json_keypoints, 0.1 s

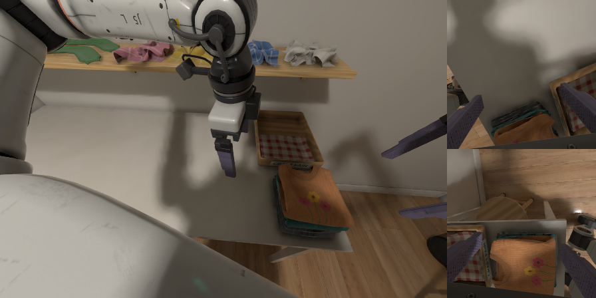R 441 -253 991, 12 10 -99, -98 -12 -14, 128. L 384 99 991, 15 -7 -99, 98 12 14, 128. Base. Head 24 49. Camera 141 32 1280, 60 26 -76, 41 -91 0
{"right": {"points": [426.6, -265.8, 1109.7, 514.0, -244.3, 1001.3, 368.8, -262.3, 981.3]}, "left": {"points": [366.2, 107.7, 1109.7, 456.4, 108.1, 1001.4, 310.9, 90.4, 981.2]}, "base": [0.0, 0.0, 0.000], "head": [0.418, 0.860]}

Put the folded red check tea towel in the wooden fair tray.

{"done": true}
